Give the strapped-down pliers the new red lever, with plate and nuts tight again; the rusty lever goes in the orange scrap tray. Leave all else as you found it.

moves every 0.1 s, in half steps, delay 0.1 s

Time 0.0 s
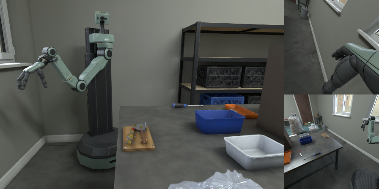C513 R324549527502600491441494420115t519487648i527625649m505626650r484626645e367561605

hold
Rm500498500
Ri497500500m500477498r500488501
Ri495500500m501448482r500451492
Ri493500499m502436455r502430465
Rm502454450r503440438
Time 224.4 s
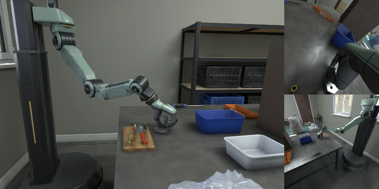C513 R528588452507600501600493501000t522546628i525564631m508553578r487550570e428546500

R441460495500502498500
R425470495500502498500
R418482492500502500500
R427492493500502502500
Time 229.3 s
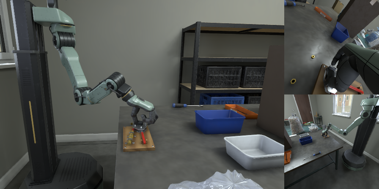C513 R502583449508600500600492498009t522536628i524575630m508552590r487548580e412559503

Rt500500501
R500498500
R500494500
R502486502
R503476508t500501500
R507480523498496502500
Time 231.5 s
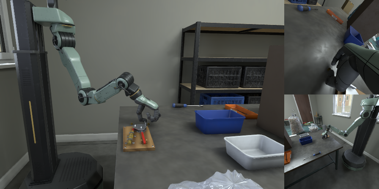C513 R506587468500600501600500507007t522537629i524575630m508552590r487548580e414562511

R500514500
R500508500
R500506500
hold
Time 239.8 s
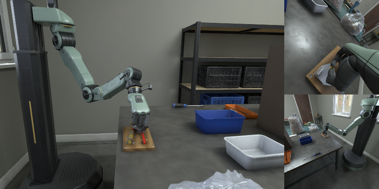C513 R495583440491599507540510409002t522540629i525569630m508554576r487552567e422556510

R502502498507420493500t500497500i499503500
R502502498507420493500t500500499
R502502500507420493500t500501500
R502500500507420493500
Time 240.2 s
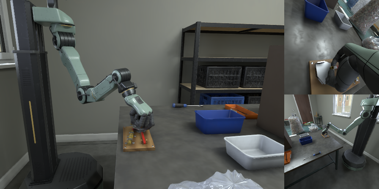C513 R496583440491599506586510450006t522538628i524572629m508554576r487552567e416557503

R502500500507420493500
R502502500507420495500i500500501
R502500500507422495500i500499501
R502500500507430495500
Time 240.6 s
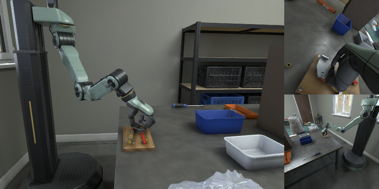C513 R496583440491599506599508509005t522539628i524572629m508554576r487552567e417549493

R500500502507444495500
R500500502504470498500
R500500500
R500500500500500500500
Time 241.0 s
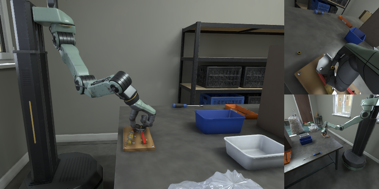C513 R497583440492599507591504542004t522539628i524571630m508554576r487552567e421538484

hold
R500500500
Rt500502500i500498500m500498514r500496513
Rt500505500i500497500
R500500500500502500500r500498510
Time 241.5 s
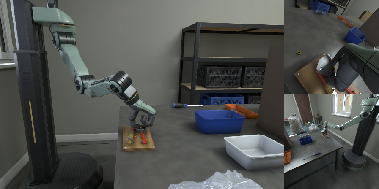C513 R497583440492599507591504541003t522540628i524571630m508553579r487551570e422538484

R500500500500504500500t500501500i500500501
R500500500498512502500t501506497i501494497m500501498r500500498
R500500500496530502500t502512493i503488493m500500496r500500496
R498500500496550502500t502514492i503487492
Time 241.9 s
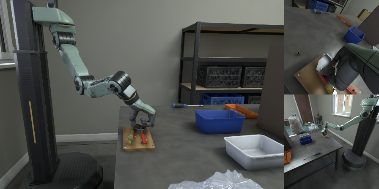C513 R497583440492599507592505539000t522542629i524569631m508552589r487548580e421540485

R498500500495566505500t502513494i502488494m500500496r500500496
R498498500493576505500t502512495i500490495m500500496r500500497
R498498500493580505500t502511496i500491496m500500496r500500497
R498500500493580507500t502510495m500500496r500501497
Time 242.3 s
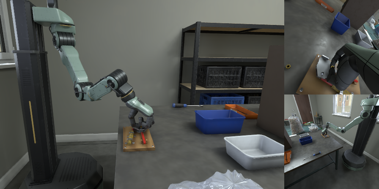C513 R496583440492599507599509490000t522544628i526567629m508552583r487548574e416551495

R498500500493580507500t502508496i501493497m500500496r500501497
R498500500493580507500i501494498m500500496r500501497
R498500500493580507500t502507497i501495498r500501497
R498500502493580507500m500501498
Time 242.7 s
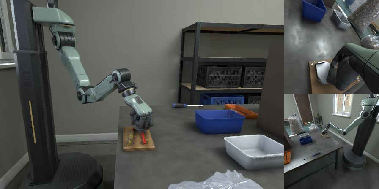C513 R496583440492599507575511434000t522543628i525567629m508552578r487549570e416558505

R498500502493580507500t502506497i501496498r500501498
R498500502493580509500i500496498m500501499r500502499
R500500502493574509500m500501499
R500500502493566507500
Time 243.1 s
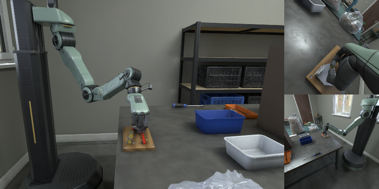C513 R495583440493600507523509403000t522543629i525567630m508553576r487551568e423556510

R500500502495550507500
R500500500498524504500
hold
Rt502507496
